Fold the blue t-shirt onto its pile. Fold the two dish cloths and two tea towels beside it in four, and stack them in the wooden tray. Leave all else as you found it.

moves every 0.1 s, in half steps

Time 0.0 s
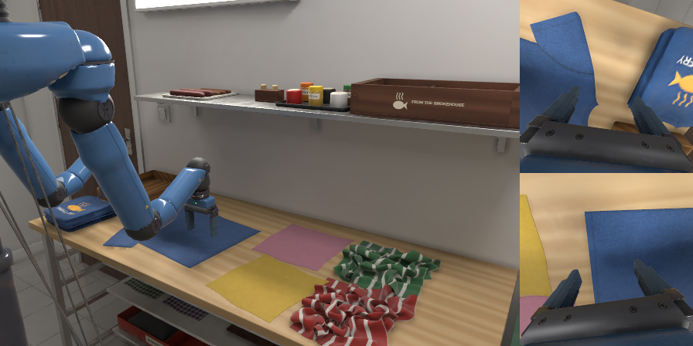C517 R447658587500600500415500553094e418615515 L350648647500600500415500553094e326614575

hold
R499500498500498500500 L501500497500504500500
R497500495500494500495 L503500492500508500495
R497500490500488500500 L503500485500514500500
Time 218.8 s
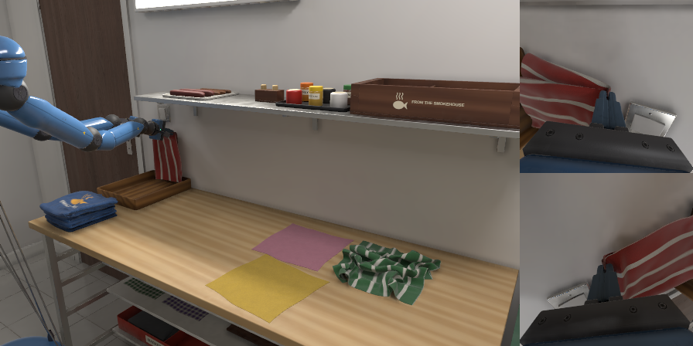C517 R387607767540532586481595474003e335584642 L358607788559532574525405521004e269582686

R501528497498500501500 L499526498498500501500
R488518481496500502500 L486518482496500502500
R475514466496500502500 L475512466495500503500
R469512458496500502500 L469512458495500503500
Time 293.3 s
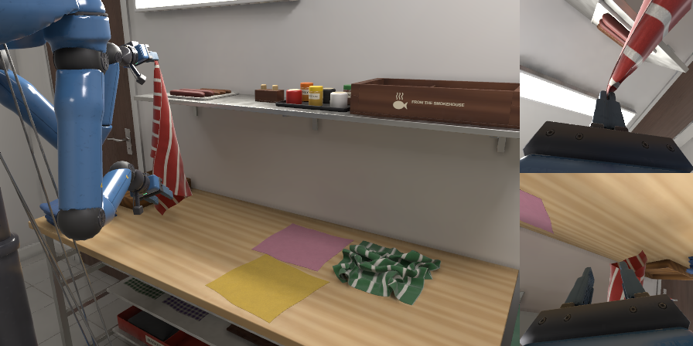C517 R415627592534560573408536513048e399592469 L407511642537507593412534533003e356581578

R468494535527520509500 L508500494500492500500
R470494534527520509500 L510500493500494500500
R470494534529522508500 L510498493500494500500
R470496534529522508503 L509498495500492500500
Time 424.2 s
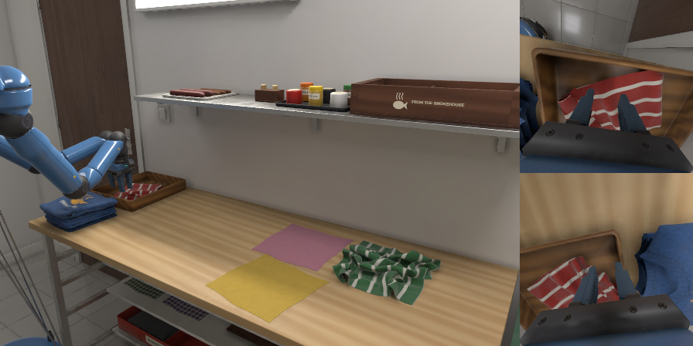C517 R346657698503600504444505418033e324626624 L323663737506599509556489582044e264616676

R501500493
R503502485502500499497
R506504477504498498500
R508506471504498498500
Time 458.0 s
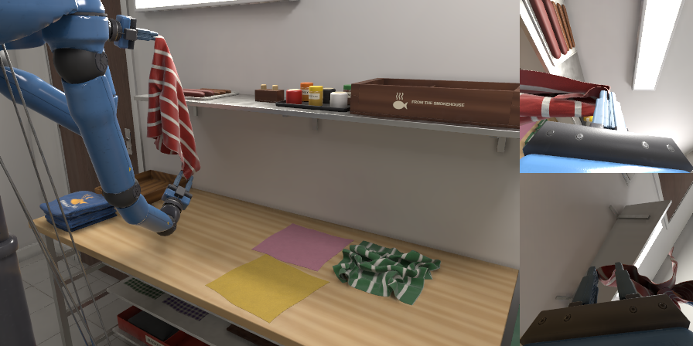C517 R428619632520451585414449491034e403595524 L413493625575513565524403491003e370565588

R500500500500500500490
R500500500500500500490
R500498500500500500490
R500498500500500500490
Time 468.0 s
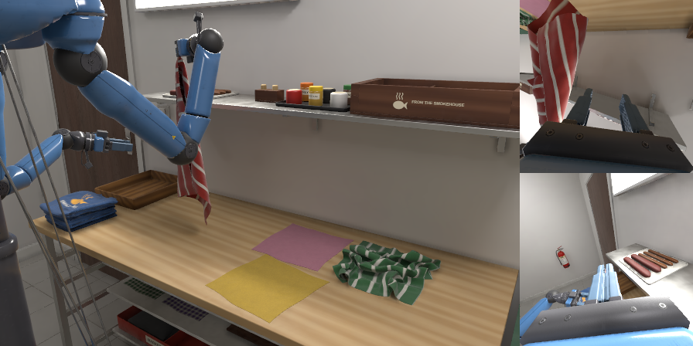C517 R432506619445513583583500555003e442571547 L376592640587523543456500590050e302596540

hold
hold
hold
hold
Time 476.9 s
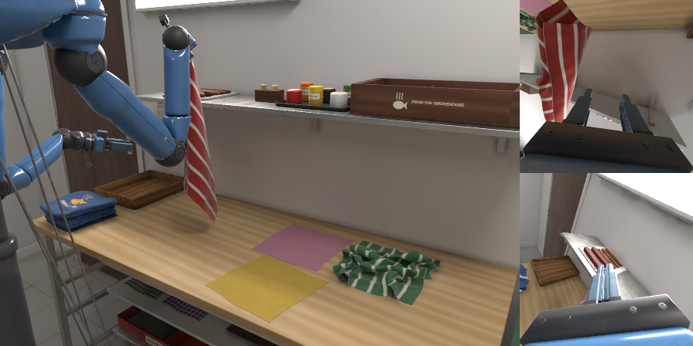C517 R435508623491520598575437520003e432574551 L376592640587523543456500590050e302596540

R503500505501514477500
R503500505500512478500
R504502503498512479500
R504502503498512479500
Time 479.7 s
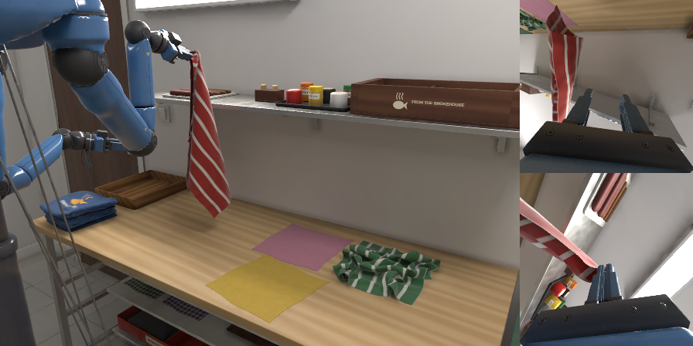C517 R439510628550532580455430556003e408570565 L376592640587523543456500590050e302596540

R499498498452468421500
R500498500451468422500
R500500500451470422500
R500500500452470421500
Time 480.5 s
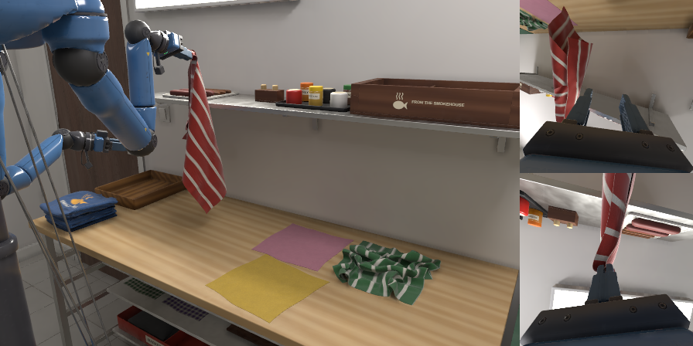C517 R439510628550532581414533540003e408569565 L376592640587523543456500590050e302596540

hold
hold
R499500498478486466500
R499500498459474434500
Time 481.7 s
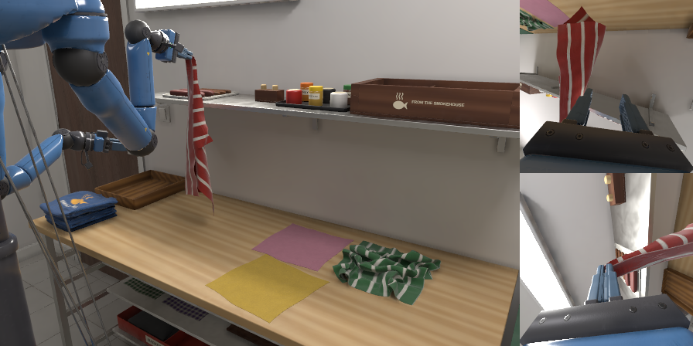C517 R439510628550532581484595472003e408569565 L376592640587523543456500590050e302596540

R500500500499500498500
hold
hold
hold
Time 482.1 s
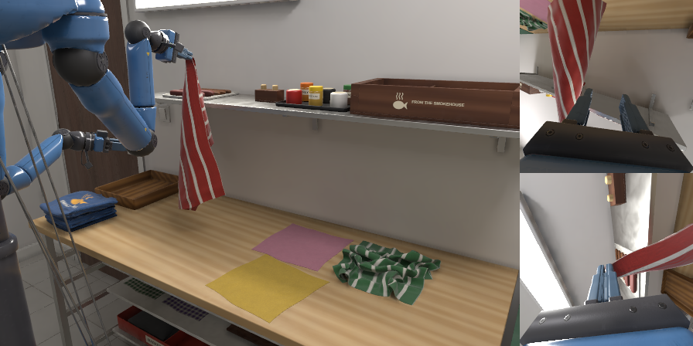C517 R439510628550532580484595472003e408569565 L376592640587523543456500590050e302596540

hold
hold
hold
hold
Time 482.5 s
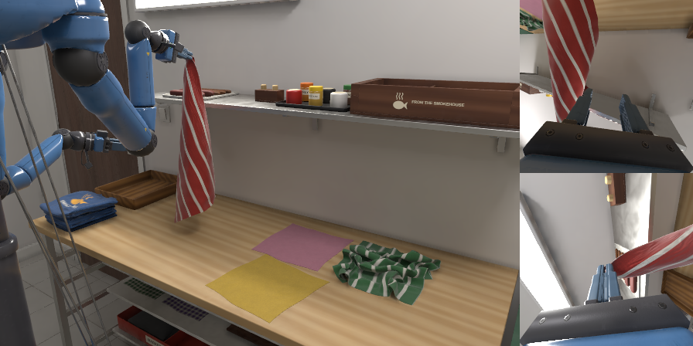C517 R439510628550532580484595472003e408569565 L376592640587523543456500590050e302596540

hold
hold
hold
hold
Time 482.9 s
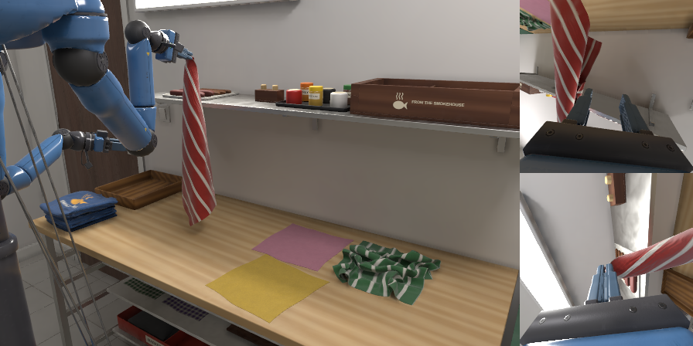C517 R439510628550532581484595472003e408569565 L376592640587523543456500590050e302596540

hold
hold
hold
hold
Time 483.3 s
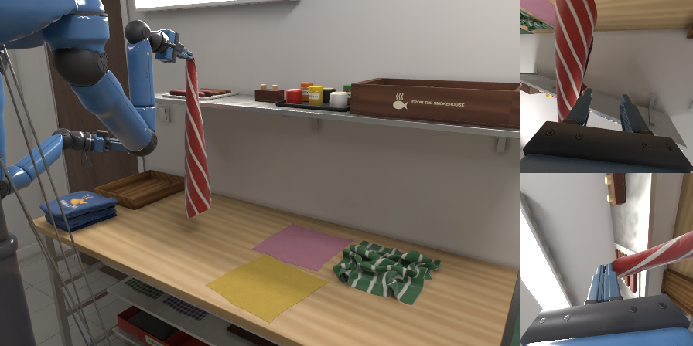C517 R439510628550532580484595472003e408569565 L376592640587523543456500590050e302596540

hold
hold
hold
hold
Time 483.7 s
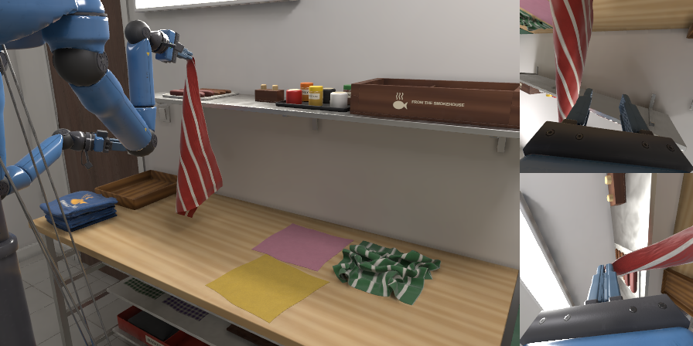C517 R439510628550532580484595472003e408569565 L376592640587523543456500590050e302596540

hold
hold
hold
hold
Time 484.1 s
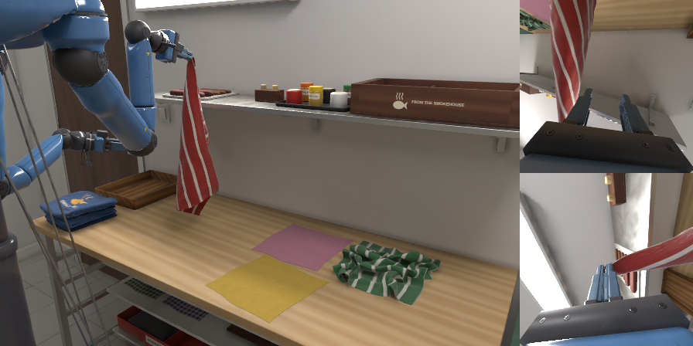C517 R439510628550532580484595472003e408569565 L376592640587523543456500590050e302596540

hold
hold
hold
hold
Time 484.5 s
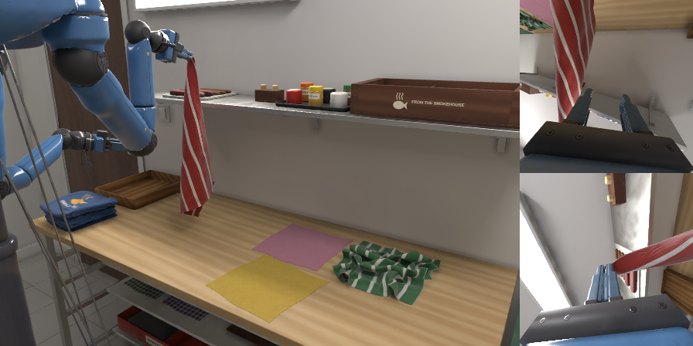C517 R439510628550532580484595472003e408569565 L376592640587523543456500590050e302596540

hold
hold
hold
hold
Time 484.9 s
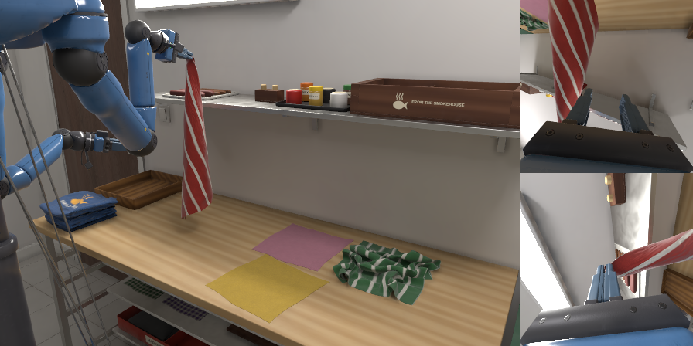C517 R439510628550532580484595472003e408569565 L376592640587523543456500590050e302596540

hold
hold
hold
hold
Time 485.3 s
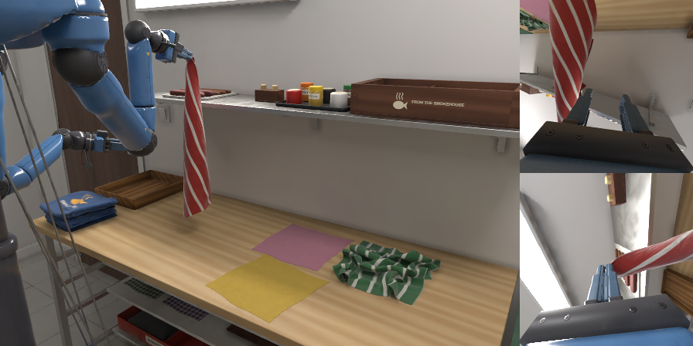C517 R439510628550532580484595472003e408569565 L376592640587523543456500590050e302596540

hold
hold
hold
hold
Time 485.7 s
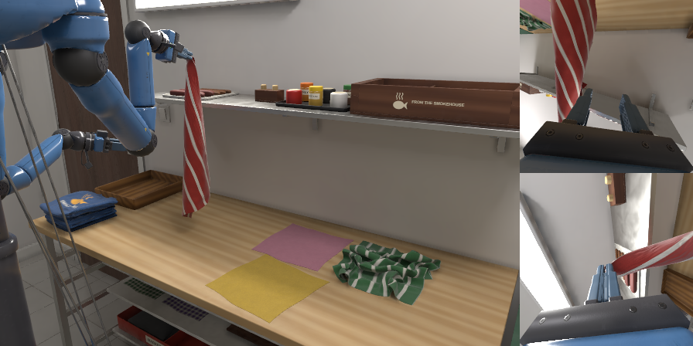C517 R439510628550532580484595472003e408569565 L376592640587523543456500590050e302596540

hold
hold
hold
hold
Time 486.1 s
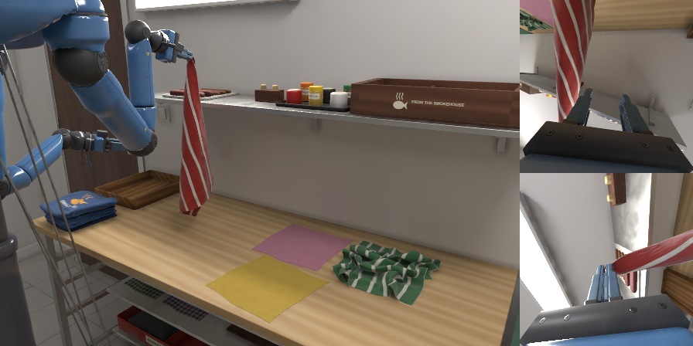C517 R439510628550532580484595472003e408569565 L376592640587523543456500590050e302596540

hold
hold
hold
hold
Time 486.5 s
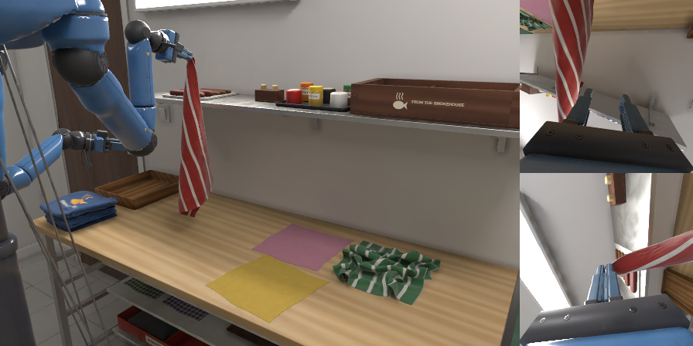C517 R439510628550532580484595472003e408569565 L376592640587523543456500590050e302596540

hold
hold
hold
hold
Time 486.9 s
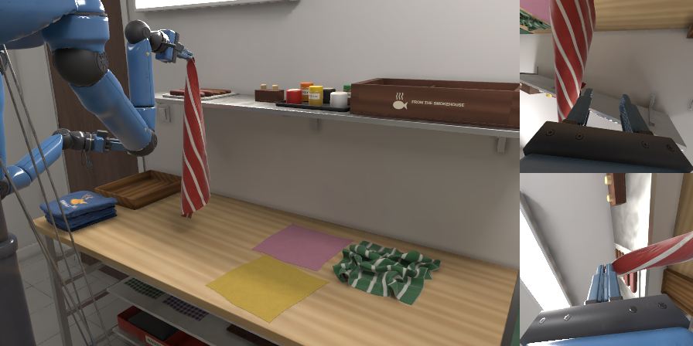C517 R439510628550532580484595472003e408569565 L376592640587523543456500590050e302596540

hold
hold
hold
hold
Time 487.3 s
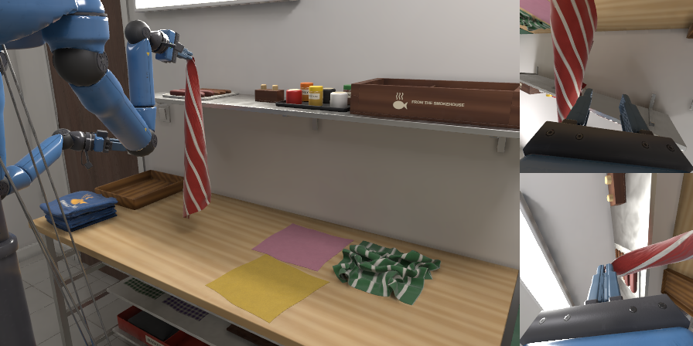C517 R439510628550532580484595472003e408569565 L376592640587523543456500590050e302596540

hold
hold
hold
hold
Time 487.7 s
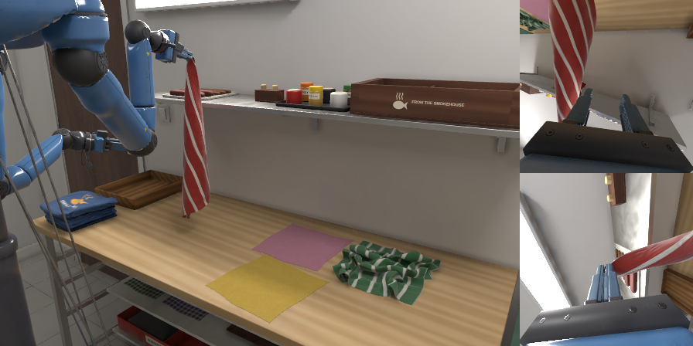C517 R439510628550532580484595472003e408569565 L376592640587523543456500590050e302596540

hold
hold
hold
hold
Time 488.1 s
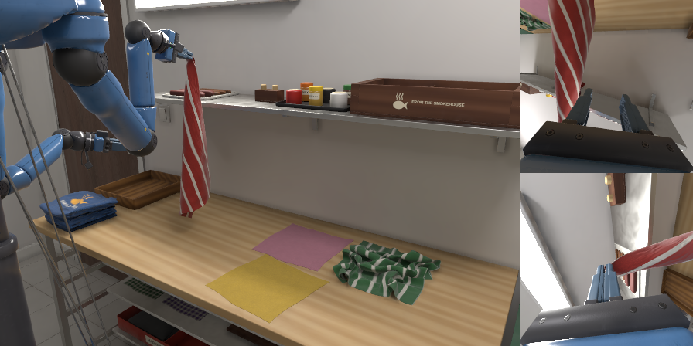C517 R439510628550532580484595472003e408569565 L376592640587523543456500590050e302596540

hold
hold
hold
hold
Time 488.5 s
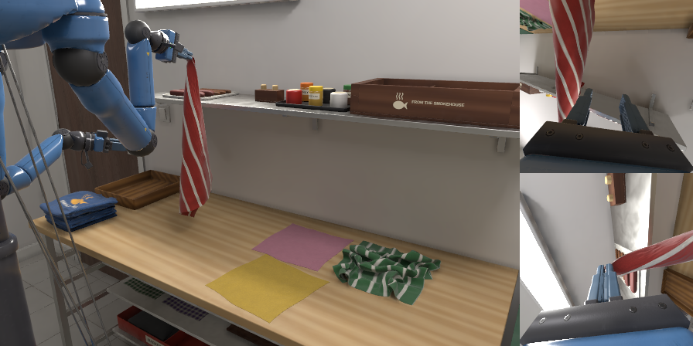C517 R439510628550532580484595472003e408569565 L376592640587523543456500590050e302596540

hold
hold
hold
hold
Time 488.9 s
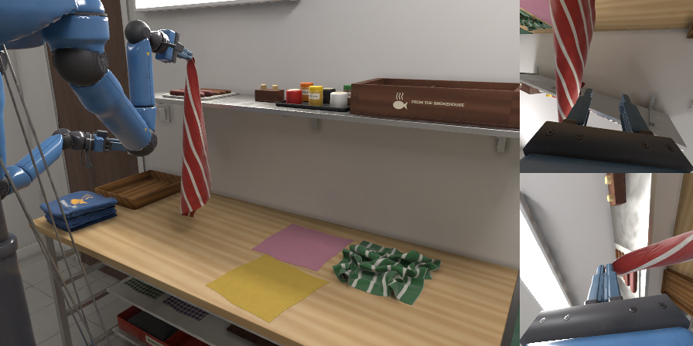C517 R439510628550532580484595472003e408569565 L376592640587523543456500590050e302596540

hold
hold
hold
hold
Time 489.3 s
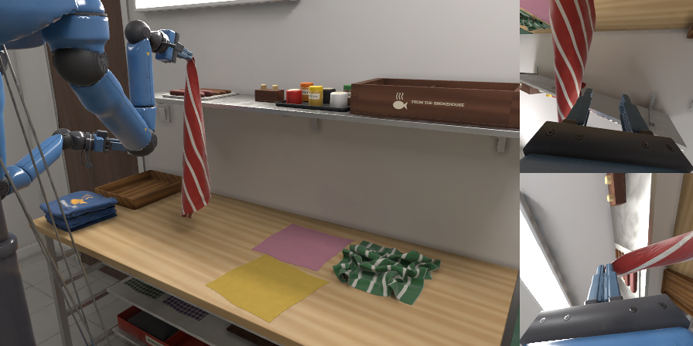C517 R439510628550532580484595472003e408569565 L376592640587523543456500590050e302596540

hold
hold
hold
hold
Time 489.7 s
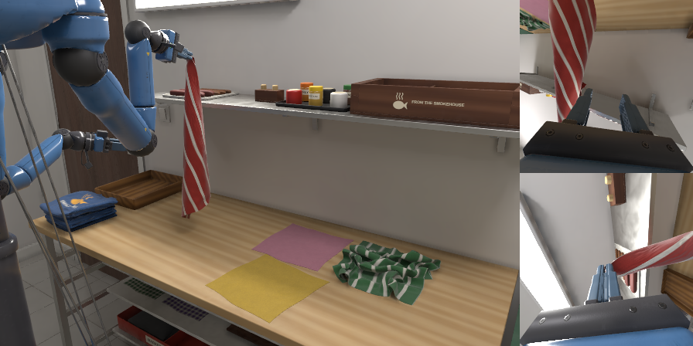C517 R439510628550532580484595472003e408569565 L376592640587523543456500590050e302596540

R499498498501496497500
R498498496501490497500
R497500495501486497500
R495498496502482495500
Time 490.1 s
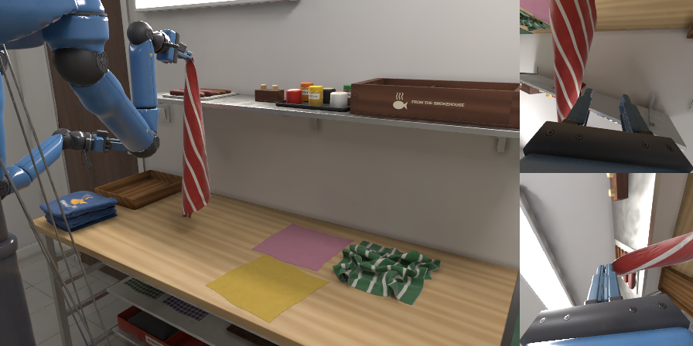C517 R438510628544531585488595472003e410570564 L376592640587523543456500590050e302596540

R495498494501478493500
R492500493501474493500
R493500495503472492500
R495498494503472492500
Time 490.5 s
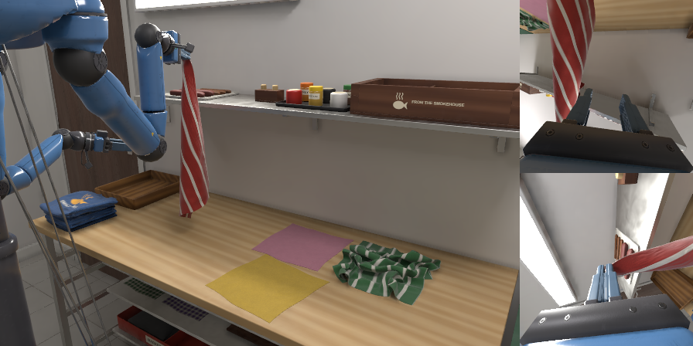C517 R437510626528527592500596472003e416572561 L376592640587523543456500590050e302596540

R494498492501474493500
R493498495500474491500
R493498495500474491500
R493500495499474494500
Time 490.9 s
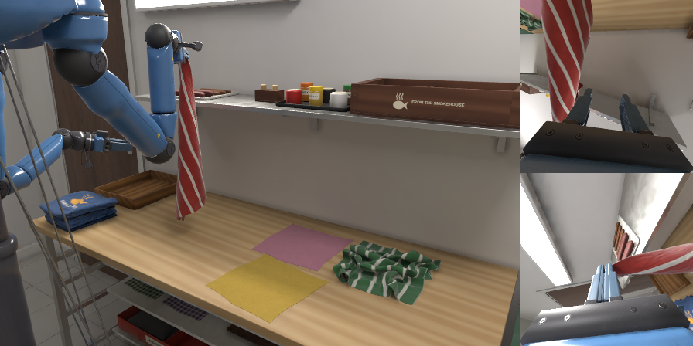C517 R436510625511526596511596473003e423573557 L376592640587523543456500590050e302596540

R493500495500472496500
R495498494500472496500
R494498492500472496500
R492498493498472496500
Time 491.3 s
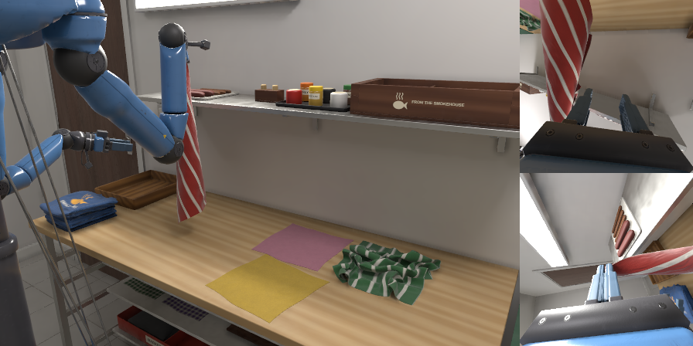C517 R434510624494526596519595475003e430572554 L376592640587523543456500590050e302596540

R493498495499472498500
R493498495500472500500
R493498495498470501500
R493500495497468504500
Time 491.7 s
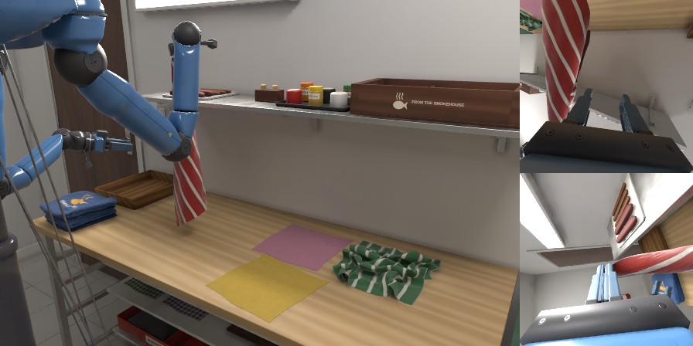C517 R432509623470528591525595479003e437570552 L376592640587523543456500590050e302596540

R495500494499468507500
R495498494500468509500
R494498492499468512500
R492498493498468514500
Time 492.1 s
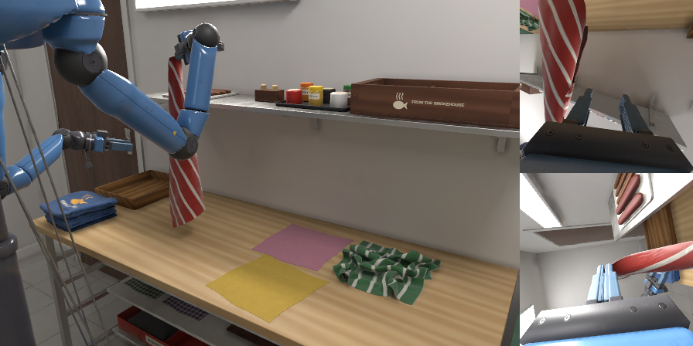C517 R431509621446525580521597484003e442569551 L376592640587523543456500590050e302596540

R493498495498470514500
R495498496500476513500
R496498497499482512500
R496500497500488509500
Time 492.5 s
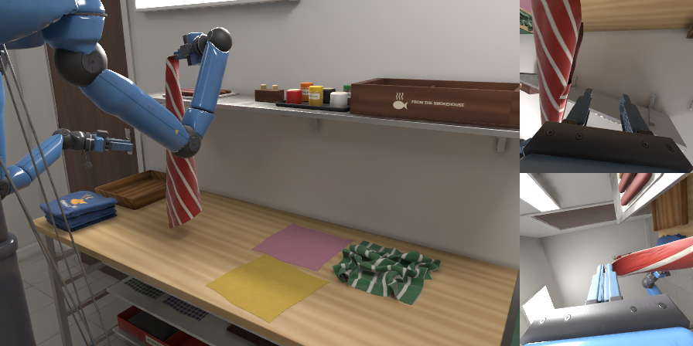C517 R430509621431519570514598487003e444567550 L376592640587523543456500590050e302596540

R499500498500494504500
R499498498501498502500
R499498498
hold
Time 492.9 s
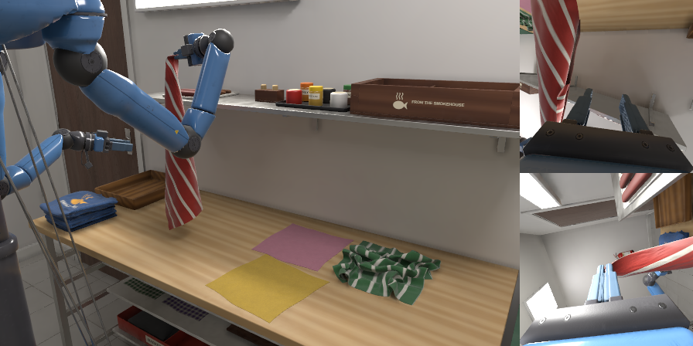C517 R430509620429518568513598488003e444567550 L376592640587523543456500590050e302596540

hold
hold
hold
hold
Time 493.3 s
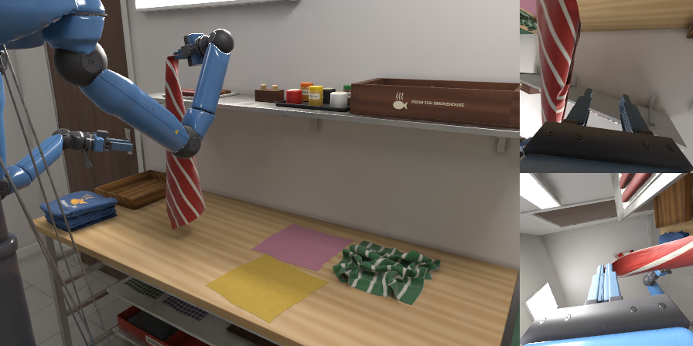C517 R430509620429518569513598487003e444567550 L376592640587523543456500590050e302596540

hold
hold
hold
hold
hold
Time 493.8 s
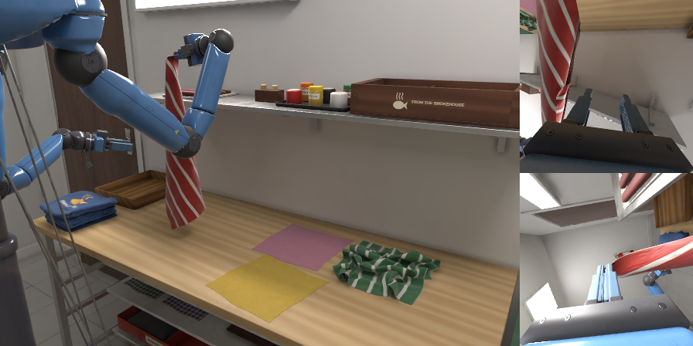C517 R430509620429518569513598487003e444567550 L376592640587523543456500590050e302596540

hold
hold
hold
hold
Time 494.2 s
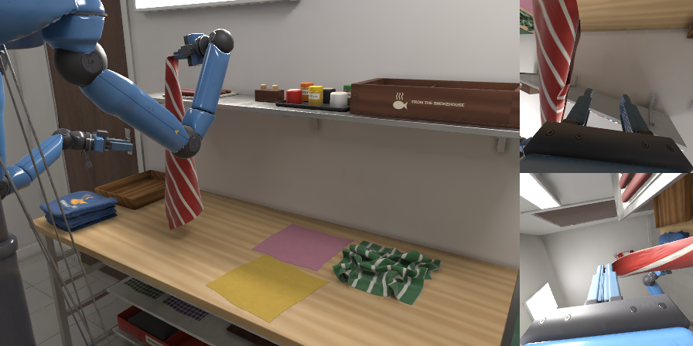C517 R430509620429518569513598487003e444567550 L376592640587523543456500590050e302596540

hold
hold
hold
hold
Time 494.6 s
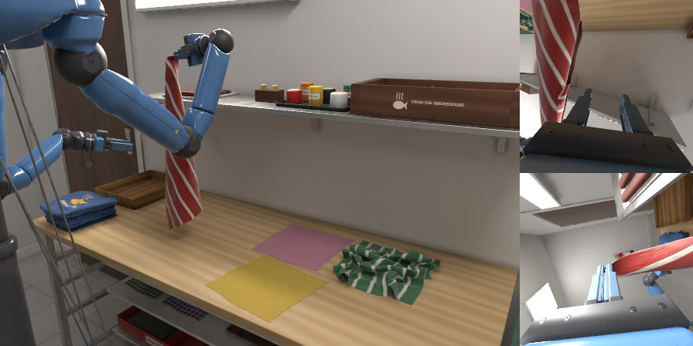C517 R430509620429518569513598487003e444567550 L376592640587523543456500590050e302596540

hold
hold
hold
hold
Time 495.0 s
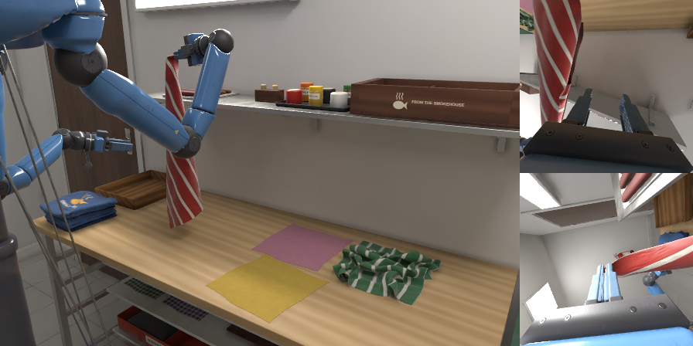C517 R430509620429518569513598487003e444567550 L376592640587523543456500590050e302596540

hold
hold
hold
hold
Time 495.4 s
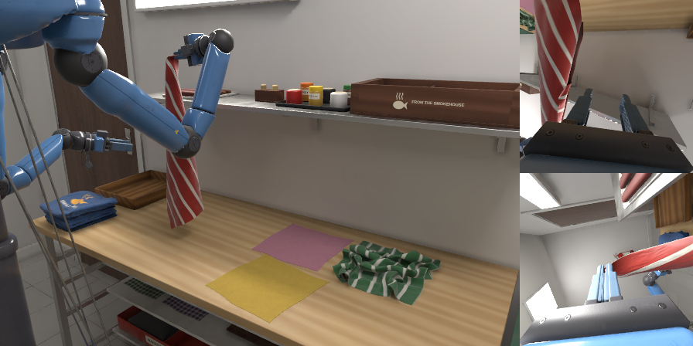C517 R430509620429518569513598487003e444567550 L376592640587523543456500590050e302596540

hold
hold
hold
hold
